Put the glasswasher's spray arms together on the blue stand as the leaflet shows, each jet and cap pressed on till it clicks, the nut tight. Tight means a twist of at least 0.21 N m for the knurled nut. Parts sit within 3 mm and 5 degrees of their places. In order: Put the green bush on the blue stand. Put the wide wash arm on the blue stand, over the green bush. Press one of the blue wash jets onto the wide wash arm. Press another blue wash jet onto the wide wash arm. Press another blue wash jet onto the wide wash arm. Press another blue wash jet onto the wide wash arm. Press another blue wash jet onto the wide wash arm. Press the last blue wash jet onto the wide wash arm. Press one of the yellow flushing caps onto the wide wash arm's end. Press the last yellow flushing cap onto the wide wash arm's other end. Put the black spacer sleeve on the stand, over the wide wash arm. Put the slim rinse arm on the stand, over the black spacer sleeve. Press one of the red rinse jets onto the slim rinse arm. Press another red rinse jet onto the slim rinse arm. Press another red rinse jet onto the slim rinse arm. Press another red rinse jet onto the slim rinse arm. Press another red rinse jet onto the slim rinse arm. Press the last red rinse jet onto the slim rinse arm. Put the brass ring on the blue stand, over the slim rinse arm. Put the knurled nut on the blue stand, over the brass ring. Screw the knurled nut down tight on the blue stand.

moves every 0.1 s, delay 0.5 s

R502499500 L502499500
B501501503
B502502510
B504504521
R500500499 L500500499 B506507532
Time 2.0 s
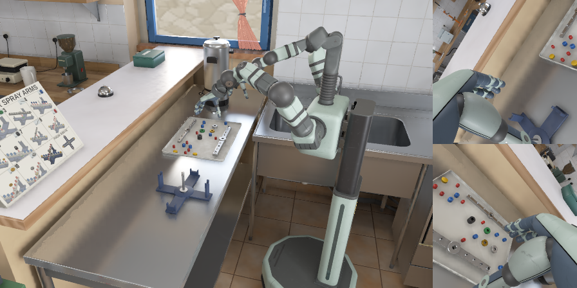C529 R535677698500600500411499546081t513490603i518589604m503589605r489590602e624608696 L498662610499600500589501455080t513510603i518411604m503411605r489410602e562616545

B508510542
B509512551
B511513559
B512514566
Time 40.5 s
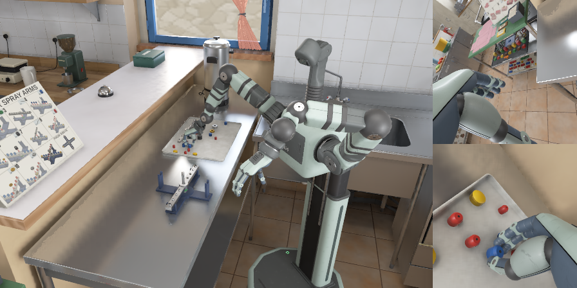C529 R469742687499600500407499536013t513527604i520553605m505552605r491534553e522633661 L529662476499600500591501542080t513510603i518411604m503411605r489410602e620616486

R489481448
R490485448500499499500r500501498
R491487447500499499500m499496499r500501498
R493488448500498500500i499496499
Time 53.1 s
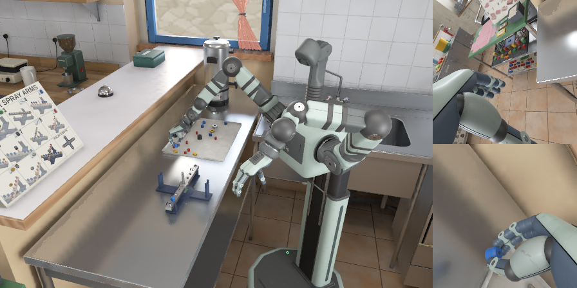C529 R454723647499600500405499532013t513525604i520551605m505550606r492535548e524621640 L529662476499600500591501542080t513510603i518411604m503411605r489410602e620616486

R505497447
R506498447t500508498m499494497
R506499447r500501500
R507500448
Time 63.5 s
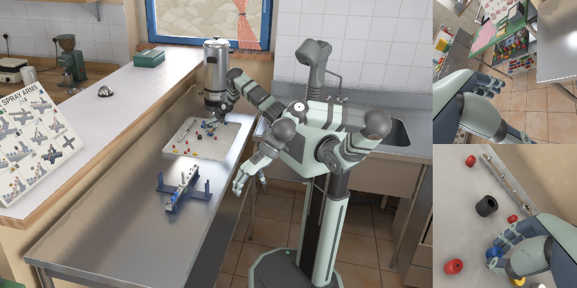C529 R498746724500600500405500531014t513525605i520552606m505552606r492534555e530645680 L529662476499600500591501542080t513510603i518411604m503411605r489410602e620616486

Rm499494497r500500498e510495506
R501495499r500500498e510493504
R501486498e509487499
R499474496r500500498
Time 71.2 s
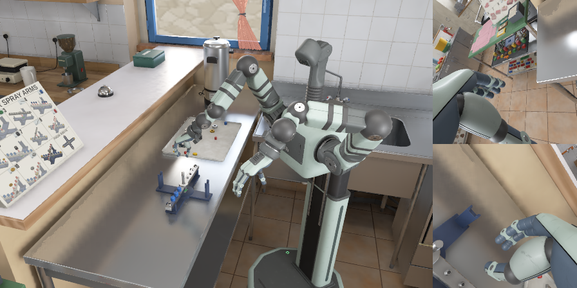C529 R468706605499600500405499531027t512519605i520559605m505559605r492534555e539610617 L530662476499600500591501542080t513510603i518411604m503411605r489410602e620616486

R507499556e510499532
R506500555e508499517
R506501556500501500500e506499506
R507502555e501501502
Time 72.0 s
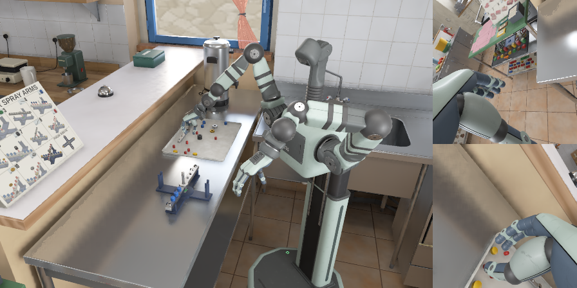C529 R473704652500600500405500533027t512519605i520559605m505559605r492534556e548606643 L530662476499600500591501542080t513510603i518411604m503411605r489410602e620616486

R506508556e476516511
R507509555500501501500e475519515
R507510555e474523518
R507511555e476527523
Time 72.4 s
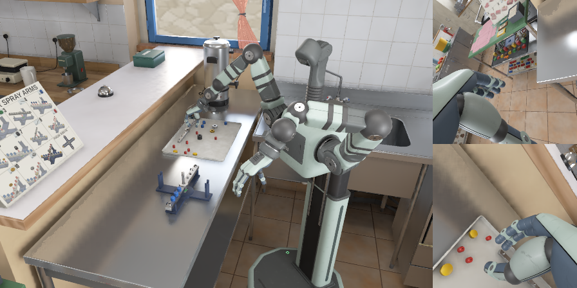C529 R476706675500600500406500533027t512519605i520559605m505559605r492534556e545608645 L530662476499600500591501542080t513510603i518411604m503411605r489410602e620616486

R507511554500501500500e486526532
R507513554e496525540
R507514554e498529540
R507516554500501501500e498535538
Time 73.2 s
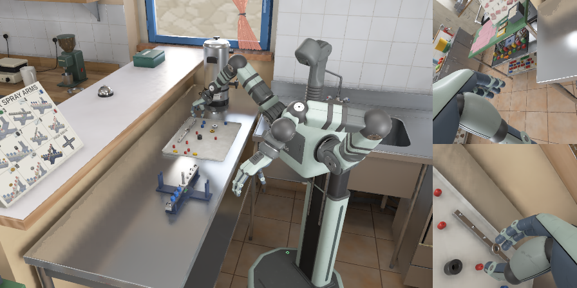C529 R481715719500600500406500535027t512519605i520559605m505559605r492534556e531624663 L529662476499600500591501542080t513510603i518411604m503411605r489410602e620616485

R505523532e510544526
R503521520
R502517511
R502509504
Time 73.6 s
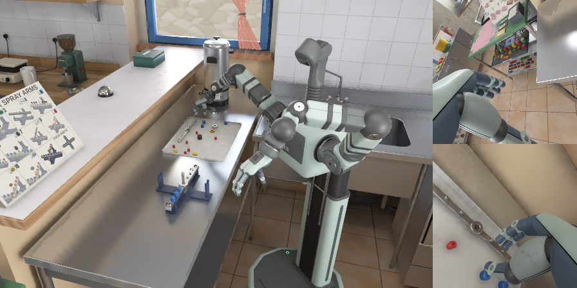C529 R484723740500600500406500535027t512519605i520559605m505559605r492534556e533639679 L529662476499600500591501542080t513510603i518411604m503411605r489410602e620616486

R501502501
hold
hold
R501510496
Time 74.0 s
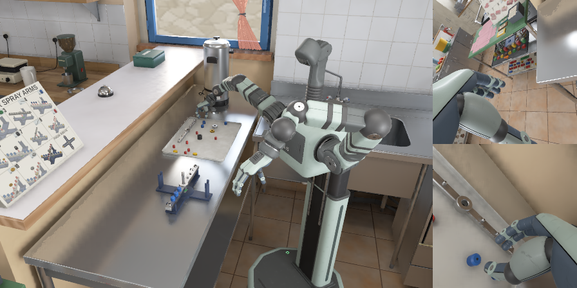C529 R486733752500600499407500535027t512519605i520559605m505559605r492534556e537657690 L529662476499600500591501542080t513510603i518411604m503411605r489410602e620616485

R500519494501500500500
R501521495
R501517498t501502500i500499500m500499500
R502514499t501506500i500495500m500496500
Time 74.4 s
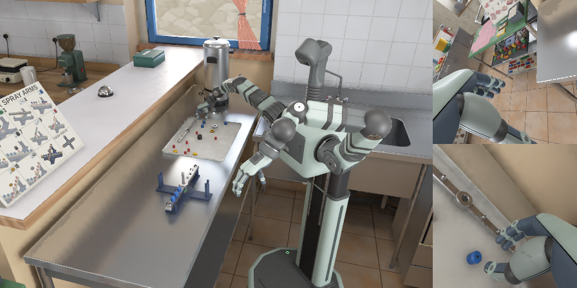C529 R486735753500600500407500536027t512519605i520559605m505559605r492534556e538660691 L529662476499600500591501542080t513510603i518411604m503411605r489410602e620616485

R502510500
R501505500t500505500i500495500m500496500
Rt500505500i500495500m500496500
Ri500495500m500496500
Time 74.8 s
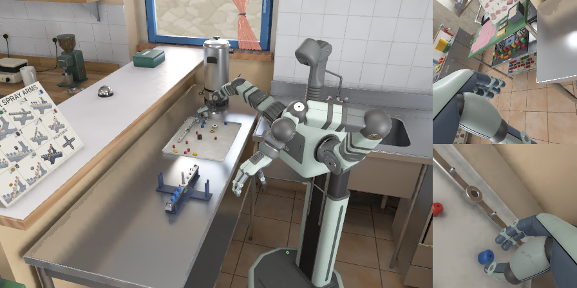C529 R485742751500600501407500536027t512519605i520559605m505559605r492534556e537662691 L529662476499600500591501542080t513510603i518411604m503411605r489410602e620616485

Rt500500499i500499500m500496500
Rt500502499i500498499m500499500
Rt500507498i499497499m500499499r500500499
R501498499t501511498i499495499m500498499r500500497
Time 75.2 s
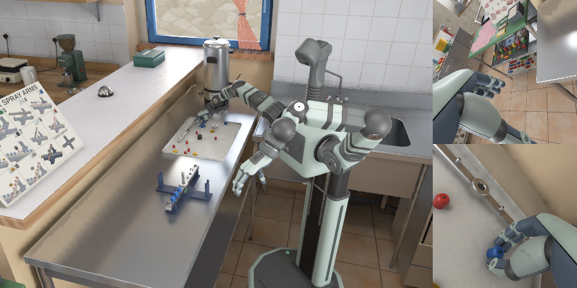C529 R485746752500600501407499535017t513525605i520554605m505555605r492534556e537665692 L530662476499600500591501542080t513510603i518411604m503411605r489410602e620616485

R501490499
R501480497m500496499
R500471489t501508498r500500498
R500468478m500496498r500500498
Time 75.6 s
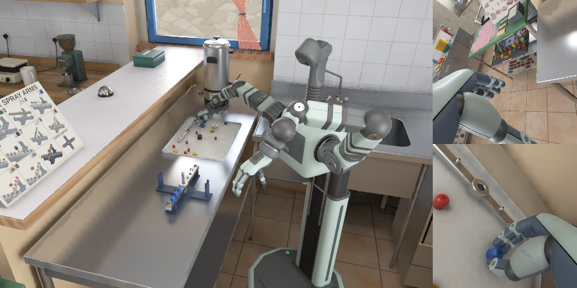C529 R485746752500600501407499536014t513525604i520552605m505553605r492534555e537665692 L529662476499600500591501542080t513510603i518411604m503411605r489410602e620616485

R499469464r500500498
R498475454500500499500
R497480449i499494498r500500498
R497484447t501510497m500496498
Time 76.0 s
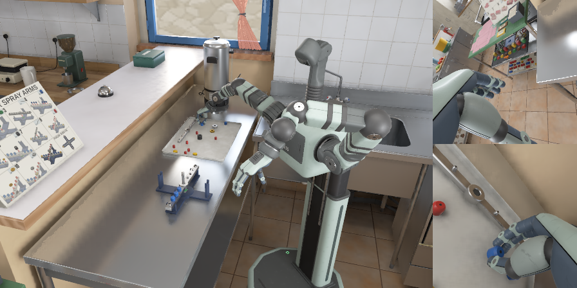C529 R485739750500600501407499536013t512527605i520552606m505553605r492534552e535659690 L529662476499600500591501542080t513510603i518411604m503411605r489410602e620616485

R498488445m499495498r500501498
R498490445t502511496i499493498r500501498
R498491445
R498492445r500501499
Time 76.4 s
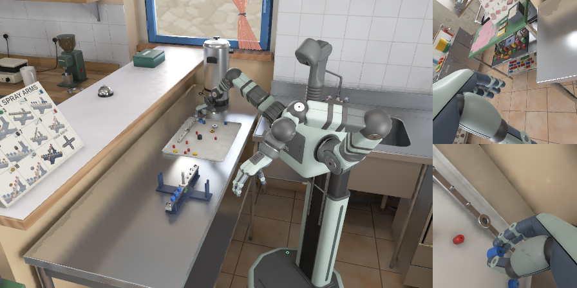C529 R484729735500600501407499536012t512527605i520552606m505553605r492534551e529645679 L529662476499600500591501542080t513510603i518411604m503411605r489410602e620616485

R498493445r500501499
R497494445
R497495445
R498496446500499499500
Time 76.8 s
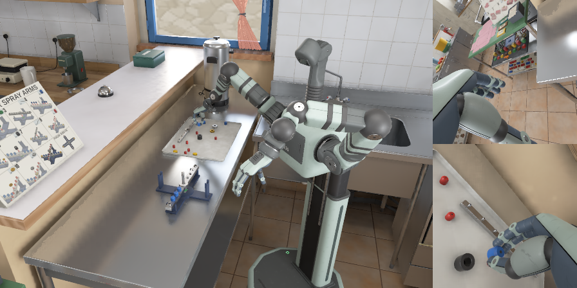C529 R481724710500600501407499536012t513528604i520551606m505553605r492535548e522630657 L529662476499600500591501542080t513510603i518411604m503411605r489410602e620616486

R498497446
R497498444
R497498445
R497499446
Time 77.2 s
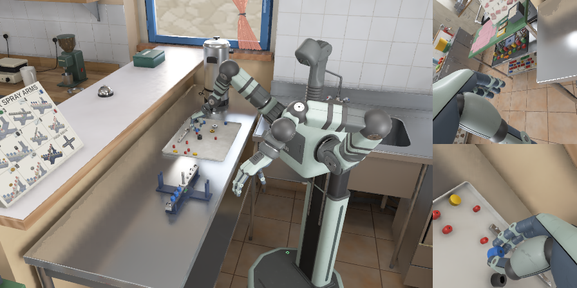C529 R480722689500600501407499536012t513528604i521551606m505553605r492536547e521625643 L529662476499600500591501542080t513510603i518411604m503411605r489410602e620616486

R497499446
R497500446
R497501445e522503459
R497502446e523497474
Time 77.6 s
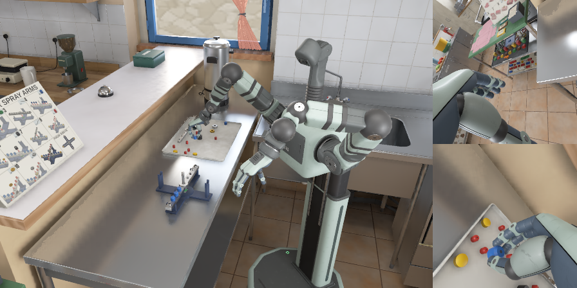C529 R477721663500600501406500535012t513528604i521551606m505553605r492536547e524622617 L530662476499600500591501542080t513510603i518411604m503411605r489410602e620616486

R497502446500500500500e522493484
R496502447e518493490
R496503447e512495494
R496504449e506498498
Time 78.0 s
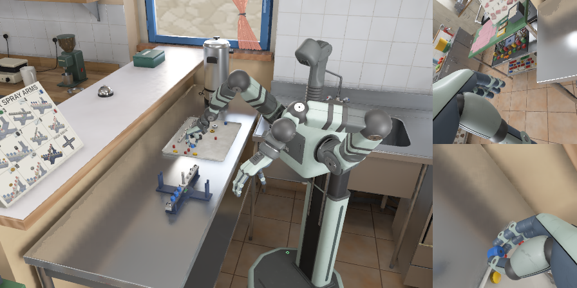C529 R476721642500600501406500535012t513528604i521551606m505553605r492536547e529623601 L530662476499600500591501542080t513510603i518411604m503411605r489410602e620616486

R496505454e500500500
R497506461e495502501
R499507472e491504502
R499508481e490505503
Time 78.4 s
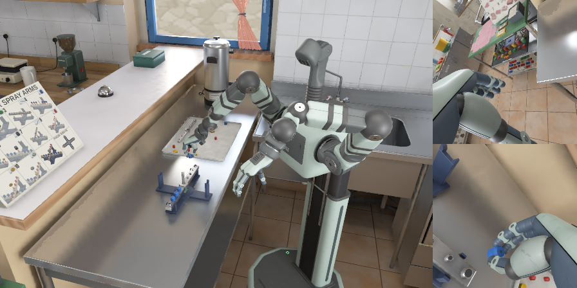C529 R474722619500600501406500535012t513528604i521551606m504553605r492536547e538621593 L530662476499600500591501542080t513510603i518411604m503411605r489410602e620616486

R500505491e493504502
Re496503501
hold
hold
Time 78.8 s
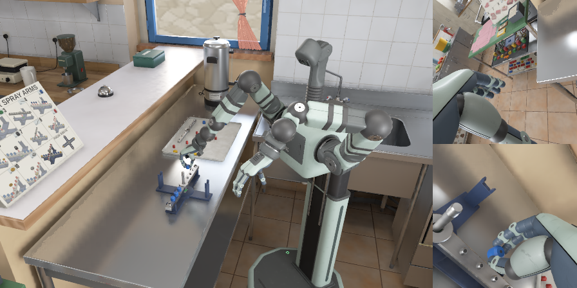C529 R472725599501600501407500536012t513528604i521551606m504553605r492536547e538621592 L530662475499600500591501542080t513510603i518411604m503411605r489410602e620616486

Rt501510497i498492497
hold
R499500502
R499500503
hold
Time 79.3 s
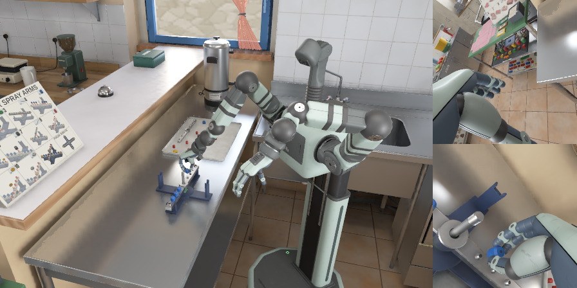C529 R472727597501600500406500535012t513528604i521551606m504553605r492536547e537622593 L530662476499600500591501542080t513510603i518411604m503411605r489410602e620616486

hold
hold
R502504497500500501500t502514496i498492497m501494498e495503501
R503508493500500502500t503522491i498488495m500490496e491506502
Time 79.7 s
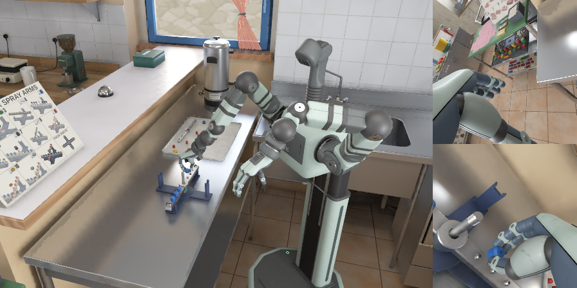C529 R471727597501600500406500535012t512527604i520551605m504552605r492536547e536622593 L530662475499600500591501542080t513510603i518411604m503411605r489410602e620616486

R502510494t503526489i497485494m500488495
R501510499t503527488
R501507501
R501505501
R501504501t503519493i499489496m500492497
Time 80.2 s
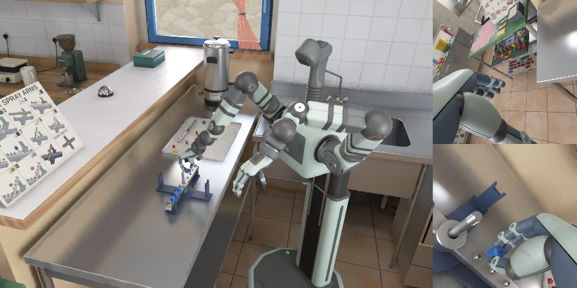C529 R471727597500600501406500535012t512527604i520551605m505552605r492536547e536622594 L530662476499600500591501542080t513510603i518411604m503411605r489410602e620616486

R501504502
R500505502
R501507501
R501507501e492506502
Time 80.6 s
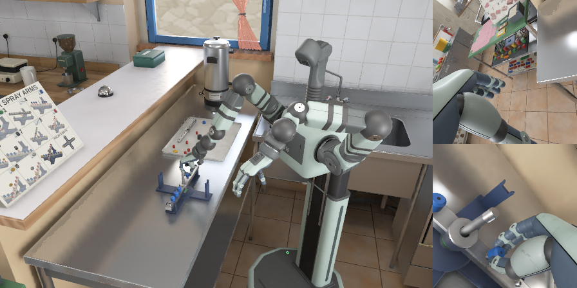C529 R472731595499600500406499535011t512528604i519551605m505552605r492536547e533624593 L530662475499600500591501542080t513510603i518411604m503411605r489410602e620616486

R501507501t503520493m500491496e491505504
R501507501t503522491i498487495m500490495
Rt504525489i497486494m500489495
Rt504527488i497486494m499489495
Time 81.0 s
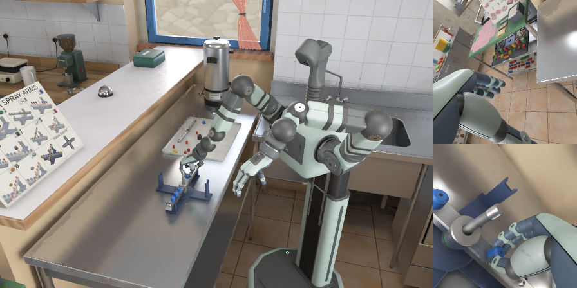C529 R472734595499600500406499535011t512528604i520550605m505552605r492536547e531626592 L530662476499600500591501542080t513510603i518411604m503411605r489410602e620616486

hold
Rt503521492i498490496m499492497
R501502501t501507498i500496499m501497499
R501500502500500500500t500499500i501500500m501500500
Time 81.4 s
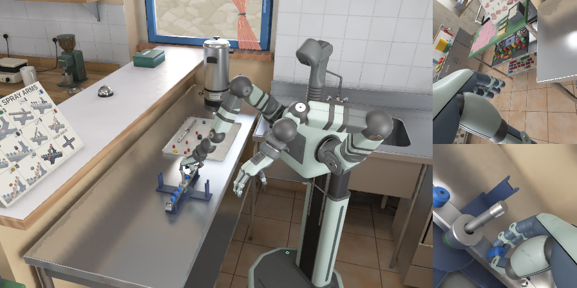C529 R472735595498600501407498536010t512528604i520550605m506552604r492536547e530627594 L530662476499600500591501542080t513510603i518411604m503411605r489410602e620616486

R501500502i500501500m501500500
R501500501t500499500m501501500
Ri499501500
R501498501t500498500i500503500m500503500
R501490502t501494500i500507500m500507500r500499502
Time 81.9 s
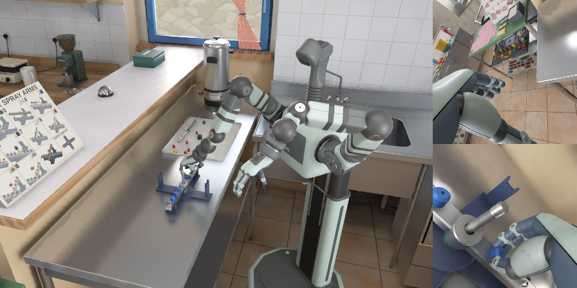C529 R472734595498600501407498535011t512528604i519550605m504552604r492536547e530627594 L530662475499600500591501542080t513510603i518411604m503411605r489410602e620616486

R501483506t501498500i500504500m500504500r500499504
R502482520500501500500t501496500i500504500m500505500r500499504
R503485535500502500500i500502500m500502500r500499505
R505488547500504500500m500500501r500499504
R505490554500505500500r500499504
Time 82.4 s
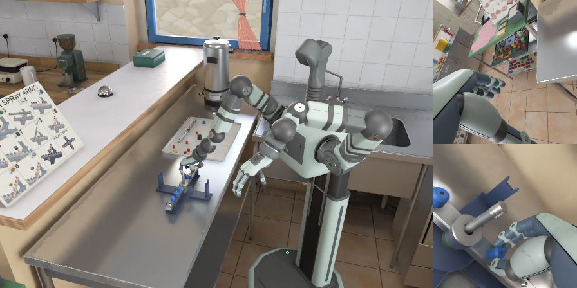C529 R472734595498600501407498535016t512525604i520552605m506554605r492536547e530626594 L530662475499600500591501542080t513510603i518411604m503411605r489410602e620616486

R505492556500505500500
R505493556500505500500
R505494556500505500500
R506494556500505500500
